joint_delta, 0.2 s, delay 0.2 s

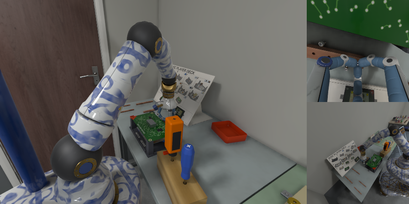R joints -4 36 24 94 -17 53 -30, 522 177 12, 0 0 -100, 45 90 0, 4, tips 0 -10 131, 9 5 131, -9 5 131. Torso joints 466. Base. Camera 38 -328 437, 56 73 -40, 79 -61 0

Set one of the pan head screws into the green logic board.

R507460518490515550476496t500501499i497499498m503499498 B500500500
